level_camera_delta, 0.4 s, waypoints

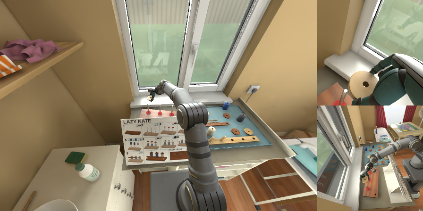R -58 523 627, -37 93 -5, -15 0 99, 35, tips 13 6 105, 13 70 105, 5 38 53. Base. Camera 718, 0 69 72, 100 0 0

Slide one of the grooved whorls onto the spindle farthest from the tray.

R472536494501500500485t501512499i501487499m500500500 B500500500
